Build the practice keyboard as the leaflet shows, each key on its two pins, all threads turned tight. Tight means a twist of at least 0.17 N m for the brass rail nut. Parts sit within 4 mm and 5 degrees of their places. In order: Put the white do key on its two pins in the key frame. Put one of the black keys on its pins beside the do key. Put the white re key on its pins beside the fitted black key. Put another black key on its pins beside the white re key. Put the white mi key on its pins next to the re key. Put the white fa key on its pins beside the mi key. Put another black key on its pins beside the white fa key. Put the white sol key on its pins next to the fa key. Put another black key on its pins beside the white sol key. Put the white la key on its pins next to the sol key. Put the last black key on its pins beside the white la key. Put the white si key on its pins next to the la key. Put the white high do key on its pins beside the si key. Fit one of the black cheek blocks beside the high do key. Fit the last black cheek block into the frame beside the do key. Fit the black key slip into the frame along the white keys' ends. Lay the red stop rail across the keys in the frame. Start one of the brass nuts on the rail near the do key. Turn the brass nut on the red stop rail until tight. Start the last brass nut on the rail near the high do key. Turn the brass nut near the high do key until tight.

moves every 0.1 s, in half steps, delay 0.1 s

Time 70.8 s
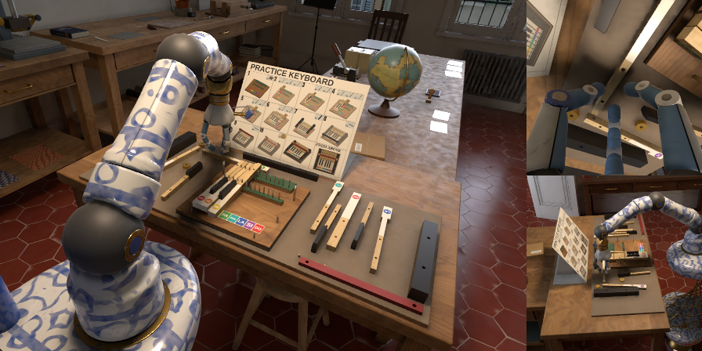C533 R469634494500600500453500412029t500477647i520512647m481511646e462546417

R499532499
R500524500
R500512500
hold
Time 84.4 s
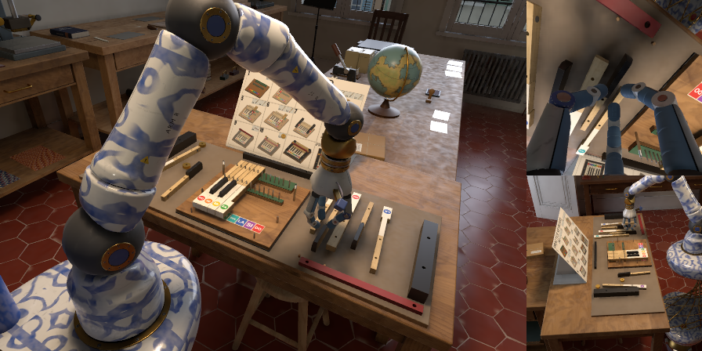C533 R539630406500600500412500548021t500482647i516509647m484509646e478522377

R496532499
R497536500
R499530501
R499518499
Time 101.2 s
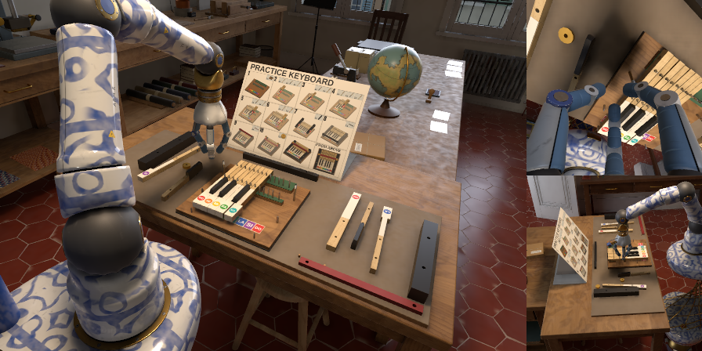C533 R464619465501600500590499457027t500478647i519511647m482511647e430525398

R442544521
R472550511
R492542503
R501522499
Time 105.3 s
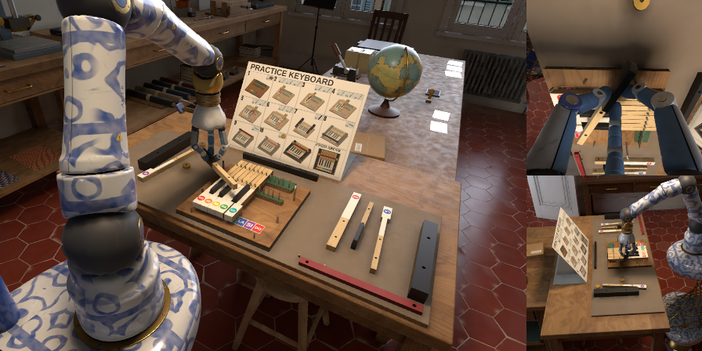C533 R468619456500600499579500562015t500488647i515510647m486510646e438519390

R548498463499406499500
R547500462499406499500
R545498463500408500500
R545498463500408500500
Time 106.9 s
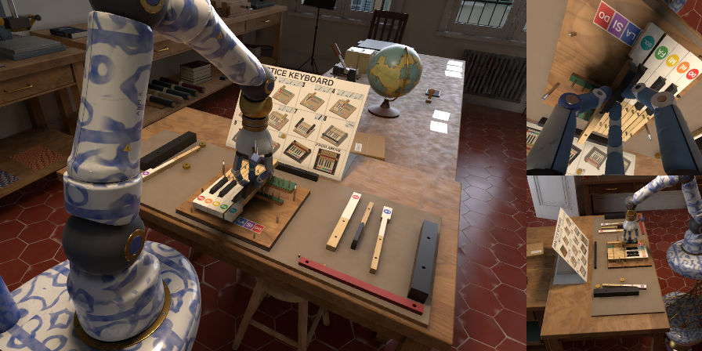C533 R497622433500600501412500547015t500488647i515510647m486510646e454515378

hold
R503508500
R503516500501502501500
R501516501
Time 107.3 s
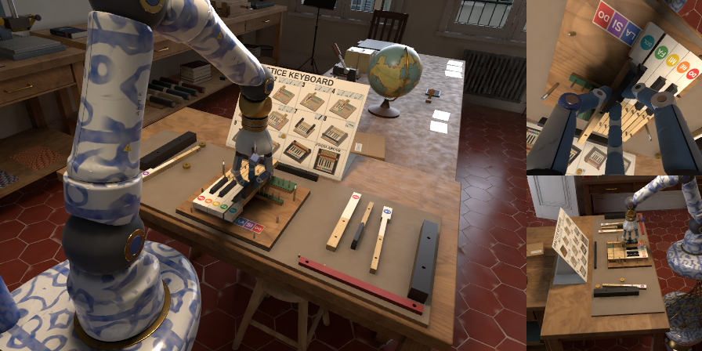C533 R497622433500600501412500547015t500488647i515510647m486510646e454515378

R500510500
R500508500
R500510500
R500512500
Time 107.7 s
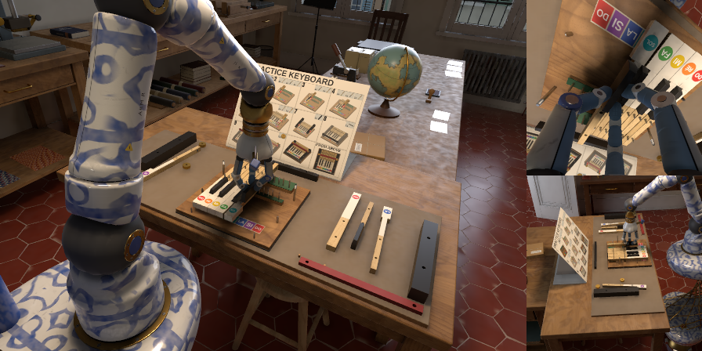C533 R497625433500600502412499548015t500488647i515510647m486510646e455516380

R500510500
hold
hold
hold
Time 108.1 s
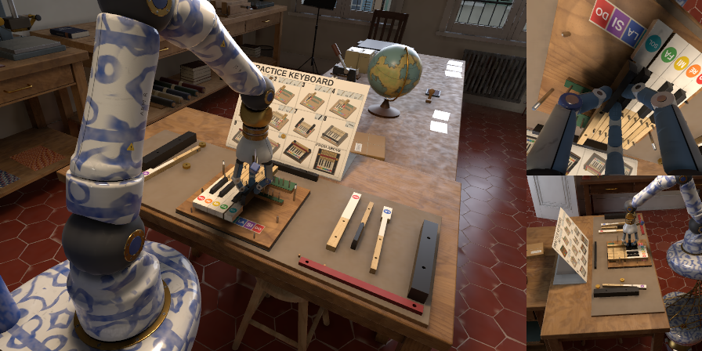C533 R497627433500600502412499548015t500488647i515510647m486510646e456516381

R501506499
R501514499
R500516500
R500514500
R500508500
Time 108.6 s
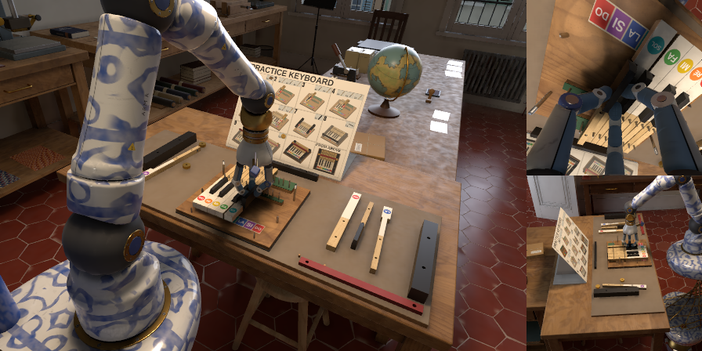C533 R497630433500600502412499548015t500488647i515510647m486510646e456517382

hold
hold
R500500500t500501500i500499500m499499501
R500502500m500499500
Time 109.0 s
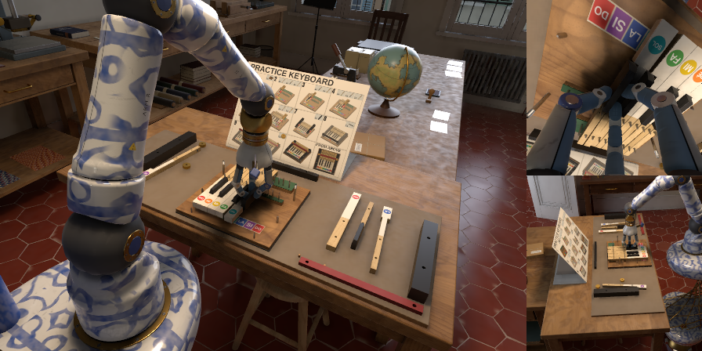C533 R497631433500600502412499548015t500488647i515510647m486510646e456517383

Rt500500499i501500500m499500500
R500498500t500500499i501500500m499500500
Rt500499499i502501500m498501500
R500494500t500499500i503501500m497501500
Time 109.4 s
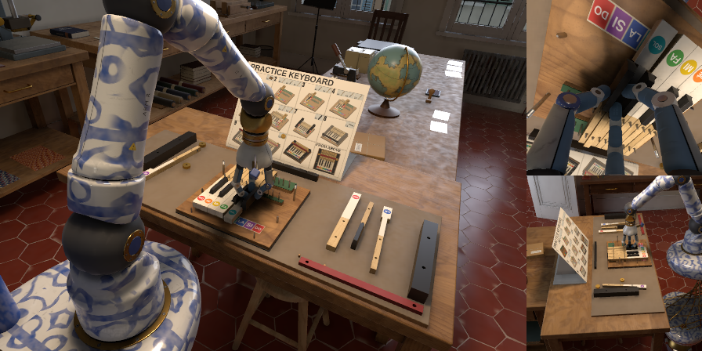C533 R497631433500600502412499548018t500486648i516510647m486511646e456517383

R500482500t500494499i506503500m494503500
R503468497t500491499i506503500m493502500
R520452489500498500500t500493500i503501500m496501501
R545446478t500497500i500499500m499499501
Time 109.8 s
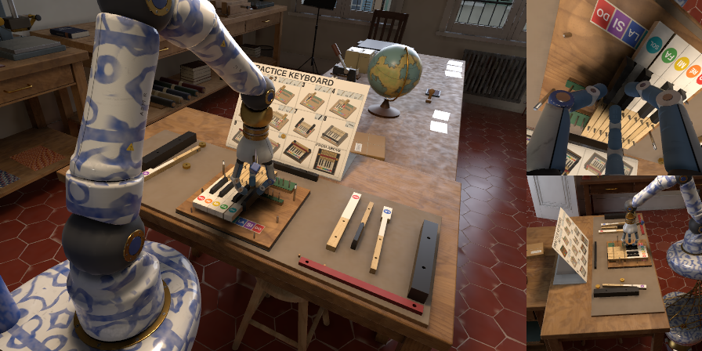C533 R498626432500600502412499548031t500479647i521513647m480513646e456516381

R578464462i498498500m502498500
R606486448499498501500
R618500443499496501500m501499500
R621502440499496499500
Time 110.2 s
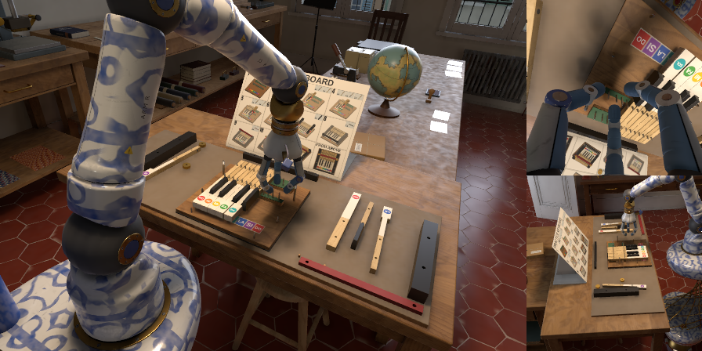C533 R516619423499600502411498546029t500477647i520511647m481511646e460516378

R619500441
R621500440499498499500e559528514
R619500441499496499500e564534513
R619500441500496497500e569538507
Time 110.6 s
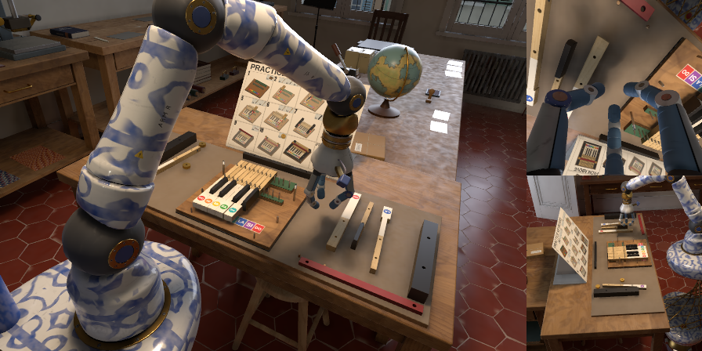C533 R541619410499600501410498544029t500477647i520511647m480511647e473521380

R619500441500498497500
R613506444500498497500
R585530458500498497500
R551550475
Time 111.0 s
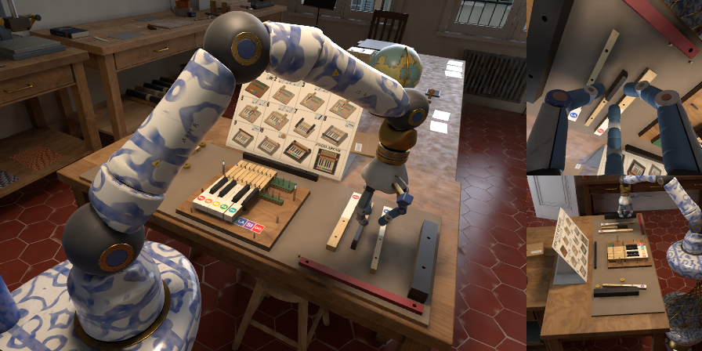C533 R566620398499600500409499542029t500477647i520511647m480511647e489530381

R523552492
R507542499
R500524500
R499508501
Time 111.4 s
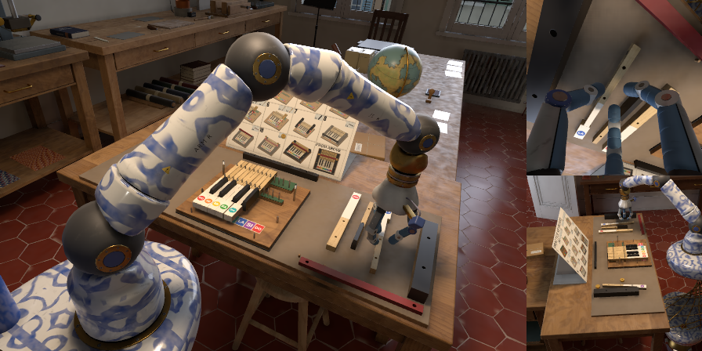C533 R570630396500600500409500542029t500477647i520511647m480511647e496537381

hold
hold
R497508503
R494520503
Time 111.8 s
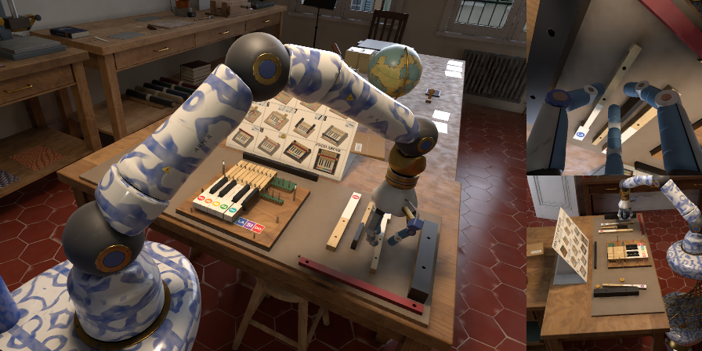C533 R570631396500600500409500542029t500477647i520511647m480511647e496537381

R494530503
R497534503
R499532501
R500522500
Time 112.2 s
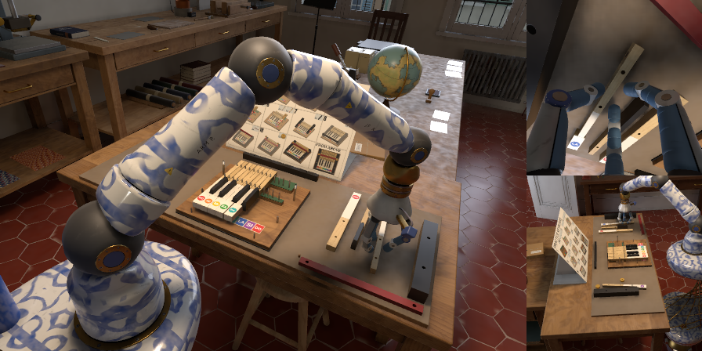C533 R569638397500600500409500542029t500477647i520511647m480511647e497538382

R500512500
hold
hold
hold
Rt500512500i495498500m505497500
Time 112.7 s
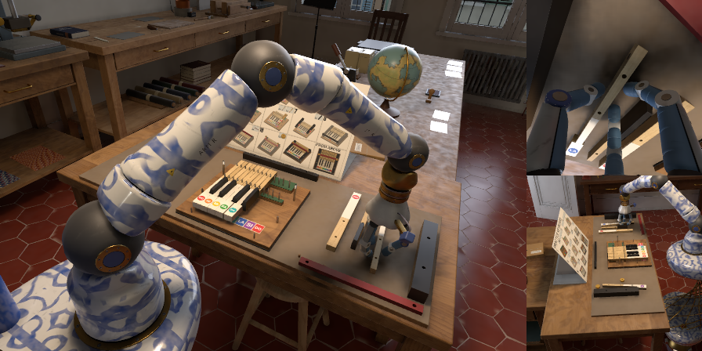C533 R569640397500600500409500542029t500477647i520511647m480511647e498540383

hold
Rt500511500i496498500
Rt500510498i497498499m503498499
Rt500514496i497495498m504496498
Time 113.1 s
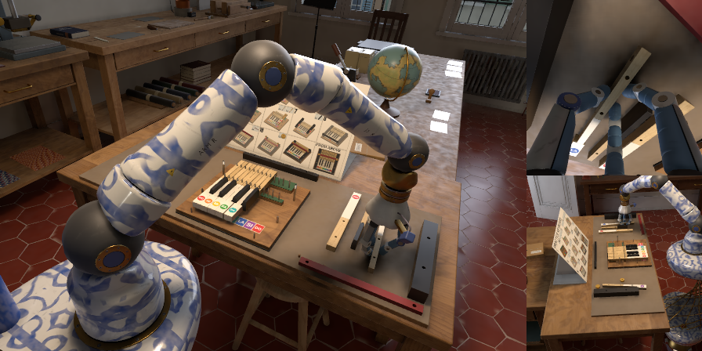C533 R569640397500600500409500542019t500486648i516511647m484511648e498540383

Rt500516494i496493498m505494497
Rt500517492i495490497m505491496
Rt500518490i494487496m506488495
Rt500517488i493484494m506485494
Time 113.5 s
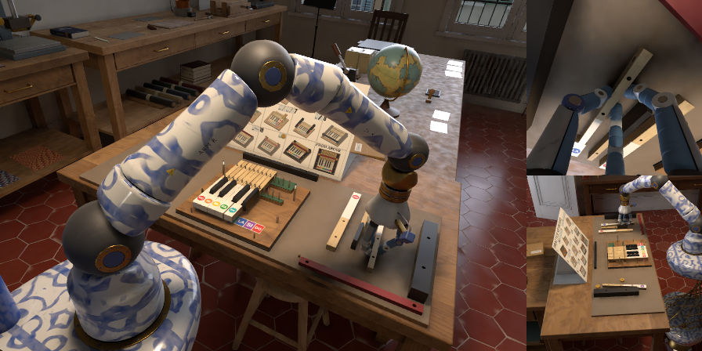C533 R569640397500600500409500542017t500489648i516512648m485512647e498540383

hold
hold
hold
R500482500
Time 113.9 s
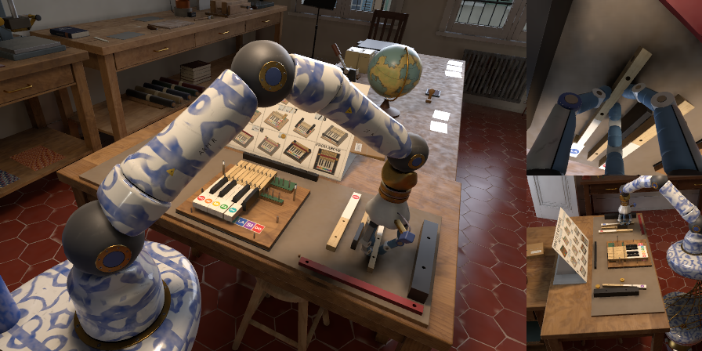C533 R569640397500600500409500542017t500488647i515510647m485510647e498540383

R500460500
R499432499
R497414500500502500500e476474496
R486418511499520501500
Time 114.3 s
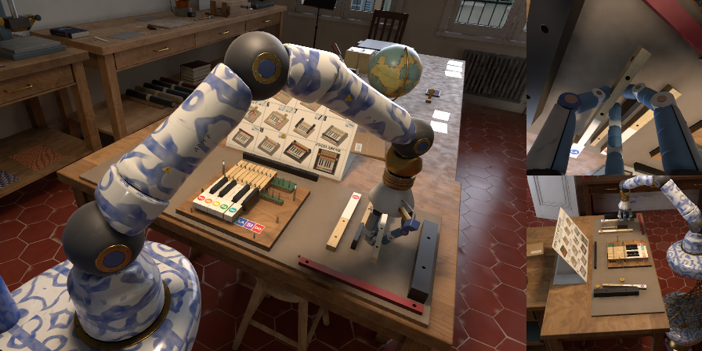C533 R569630397500600500409500542017t500487647i515510647m485510647e496537381

R472438525499544501500
R456466538499566501500
R443488545499584501500
R440498548499590501500
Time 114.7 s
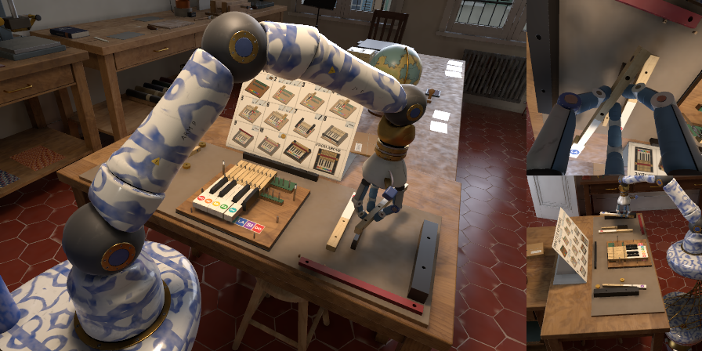C533 R562618403500600500431500572017t500487647i515510647m485510647e488531383

R439500549500592500500
R439500549500592500500
R439500549500594503500e450494532
R440500551500594503500e450498535
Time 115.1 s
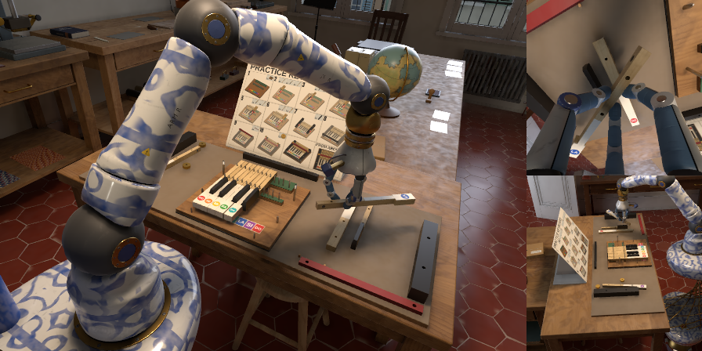C533 R549618413501600500492500600017t500487647i515510647m485510647e477528389

R440500551499592501500e449498531
R439500549500592500500e449498528
R440500548500592500500
R439500549499594501500
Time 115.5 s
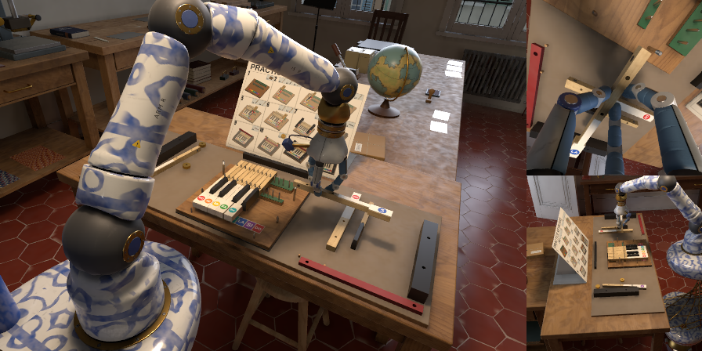C533 R536618424501600500557499582017t500487647i515510647m485510647e466527396

R439500549499592501500
R439500549499592501500
R439500549500592500500e448512529
R439500549500592500500e445516529
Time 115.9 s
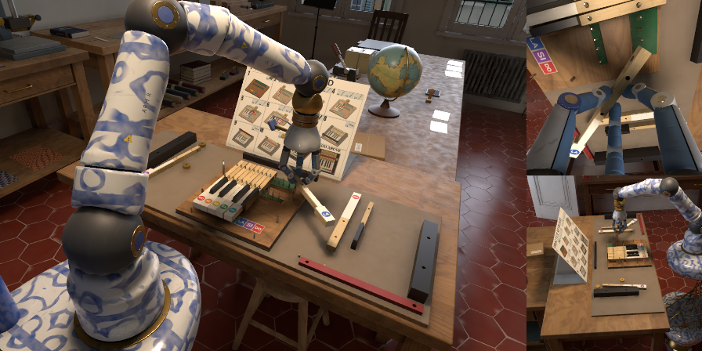C533 R523618435500600499596500527017t500487647i515510647m485510647e456528401

R442502549500592500500e446518528
R447508544499582501500e455522528
R456518535499568501500
R473526521500542500500
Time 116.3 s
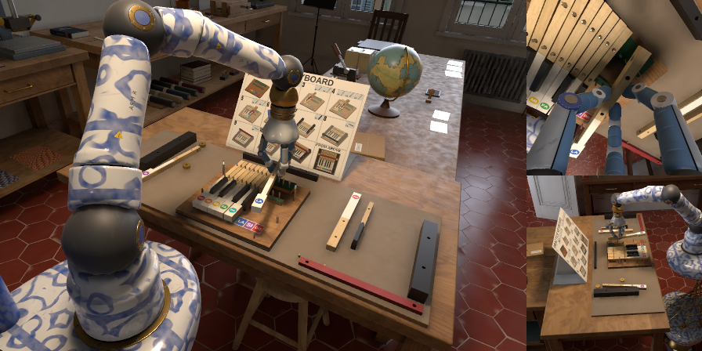C533 R511620445500600499594500465017t500487647i515510647m485510647e444532407

R489530508500518500500
R499520501
hold
hold
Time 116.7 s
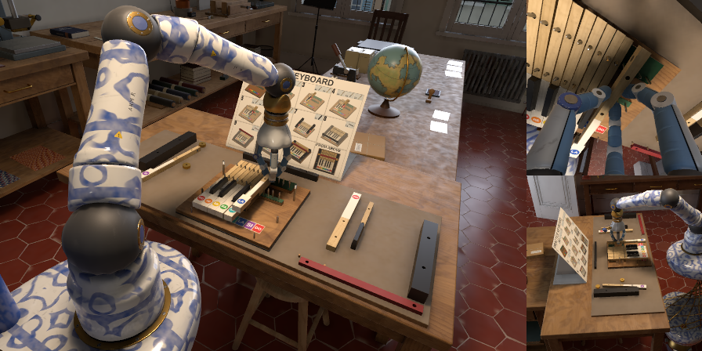C533 R509625447500600499588500453017t500487647i515510647m485510647e442535411

hold
R500504500501500499500
R497510500503500497500
R497510500
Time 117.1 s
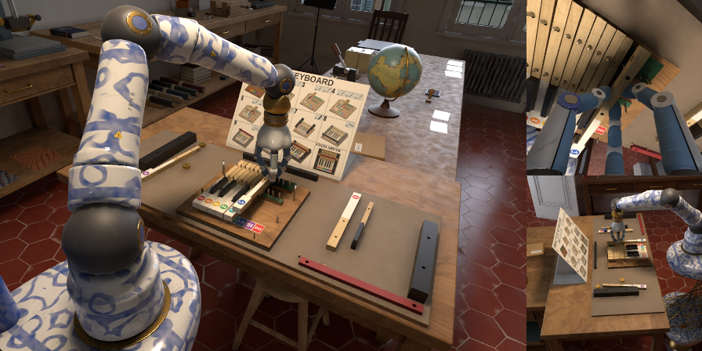C533 R509625447500600500588500453017t500487647i515510647m485510647e442535410

R500508500
R503510500
R500512500
R500514500
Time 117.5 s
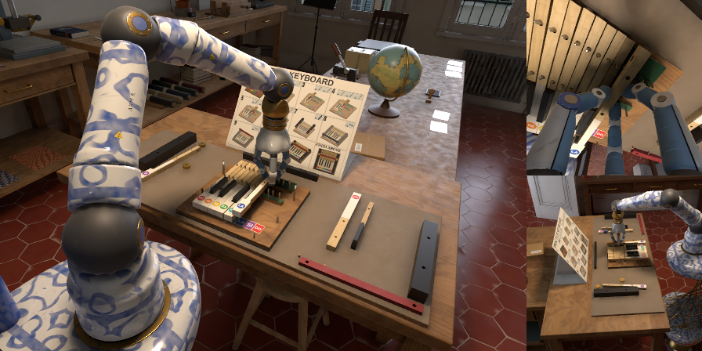C533 R509628447501600500588499453017t500487647i515510647m485510647e441535411

R500514500
R500510500
hold
Rt500503500i499498499m501497500
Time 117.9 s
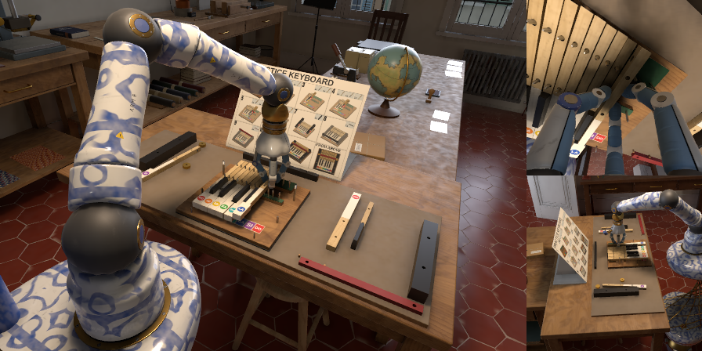C533 R509630447501600501588499453017t500488647i515510647m485510647e442536412

Ri499497499m501496500
Rt500502500m501496500
Rt500501499i499498499m501498499
Rt500500499i500499500m500500499
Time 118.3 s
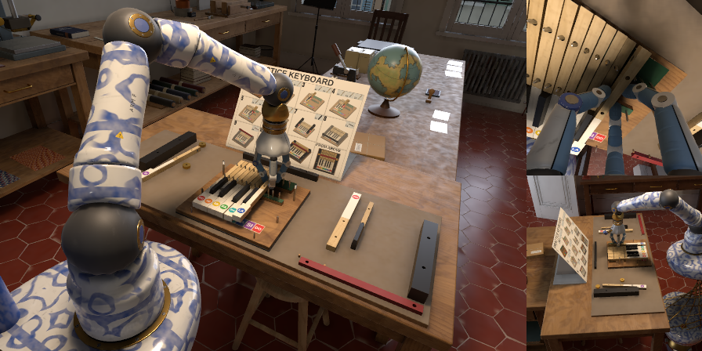C533 R509630447501600501588499453018t500487648i516511647m484511648e442536412

Rt500499499i501500500m499500499
Rt500498499i502500500m498500499
Rt500497500i503500500m497500500
R500496500t500493500i505501500m495501500
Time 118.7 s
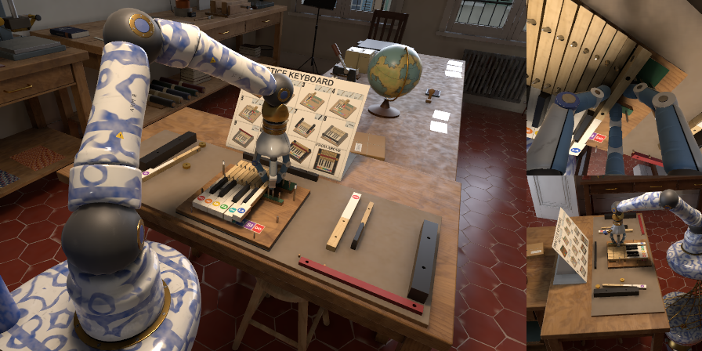C533 R509630447501600501588499453021t500486647i517512647m483512647e442536412

R500482500t500491500i505501499m495501500
R503468497t500494500i502500500m497500500
R516452487t500498500i499499500m500499500
R538444473t500501500i498498500m503498500
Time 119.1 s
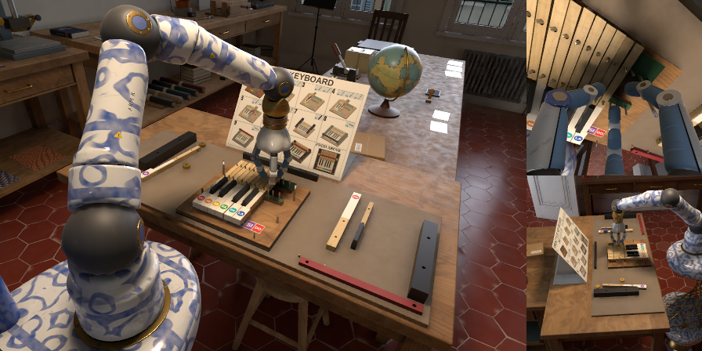C533 R509625446501600501588499453032t500477647i521512647m479513647e441535410

R571462452e540494492
R594486435e561506499
R606500428i499500500e574510500
R608500424e581514499
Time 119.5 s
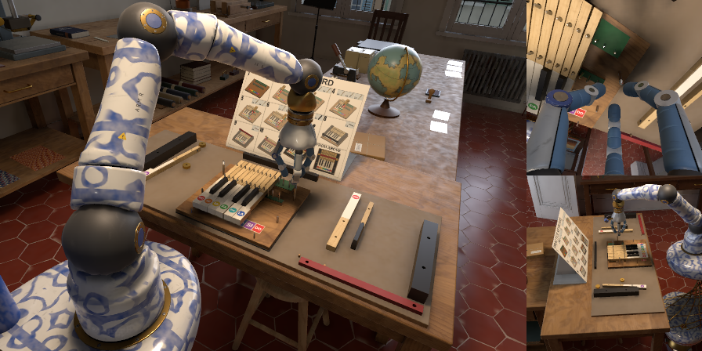C533 R525619435501600500588500453027t500479647i519511647m482511647e450533408

R606500426500500500500
R608500427
R609500426
R604504426
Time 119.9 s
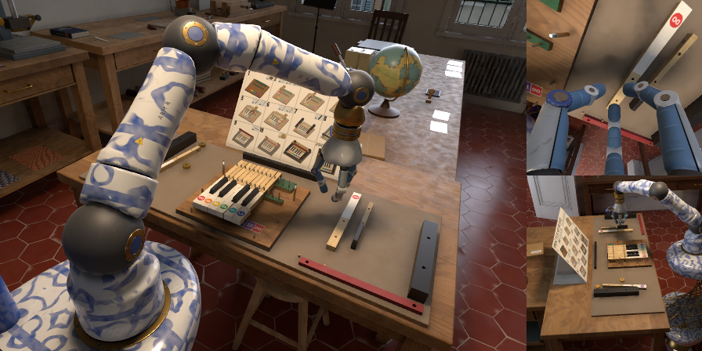C533 R548619419500600500588500453027t500479647i519511647m482511647e468537407

R579524444
R551544463500500500500
R524550485e527530507
R507540496
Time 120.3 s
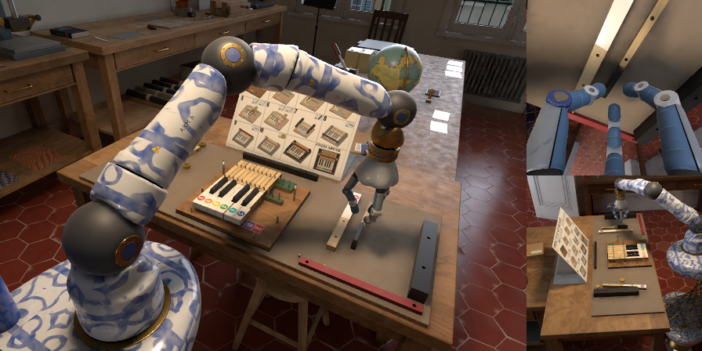C533 R564625408499600500588501453027t500479647i519511647m482511647e484543403

R500522500
hold
hold
R499500501
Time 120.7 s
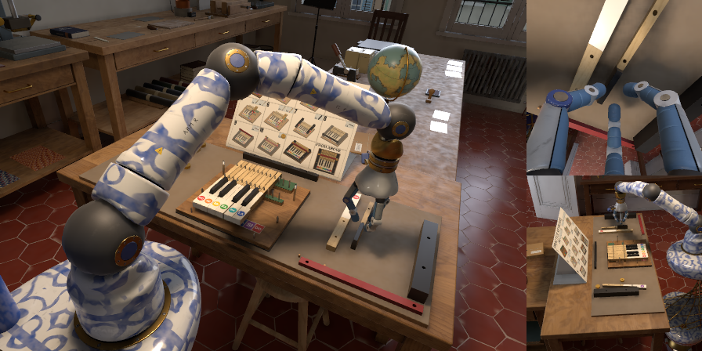C533 R564629408499600500588500453027t500479647i519511647m482511647e486546405

R499502501
R499516501
R499530501
R500536500
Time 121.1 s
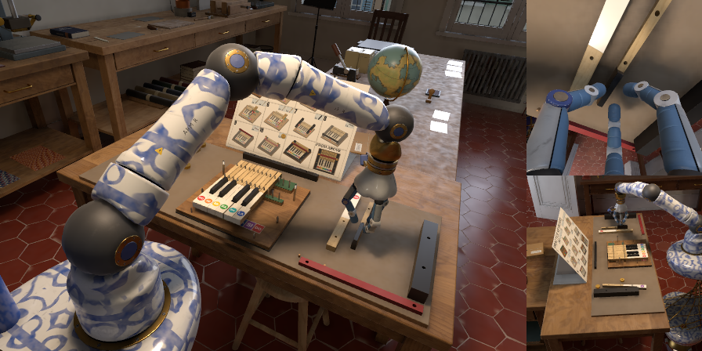C533 R564632408500600500588500453027t500479647i519511647m482511647e485546405

R500534500501500499500
R500520500
hold
hold
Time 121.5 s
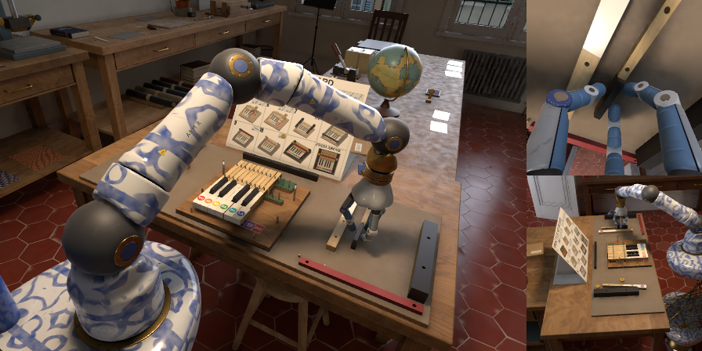C533 R564637409500600500588500453027t500479647i519511647m482511647e486549406

Rt500510500i496498500m503498500
Rt500511500
R500500500t500510500
Rt500507499m502498499
Rt500509498i498497499m503497499
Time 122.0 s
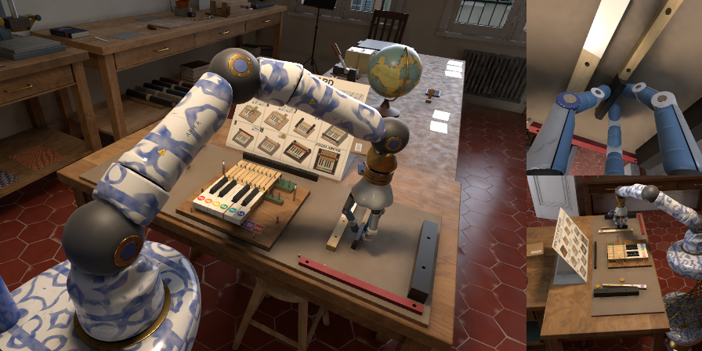C533 R564637409500600500588500453019t500486648i516510647m484510647e486548406

Rt500512496i497495498m505495498
Rt500514495i497493497m506493498
Rt500515493i496491496m506491497
Rt500515491i496490495m506488495
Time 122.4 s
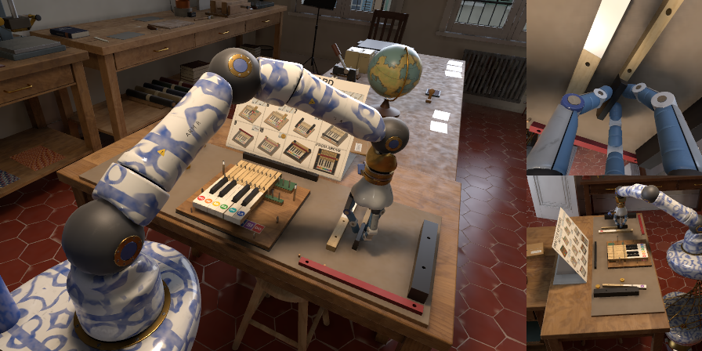C533 R564637409500600500588500453017t500489648i516511647m485511647e486548406

Rt500515489i495488495m506487494
hold
hold
R500482500
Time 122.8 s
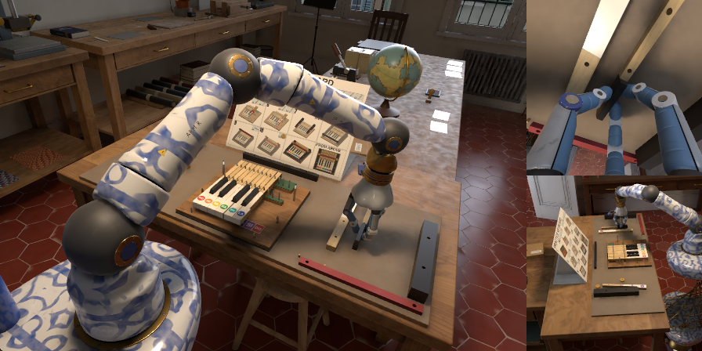C533 R564637409500600500588500453015t500488647i515510646m486510646e486549406

R500460500
R500430500
R494410503
R467416510e459462496
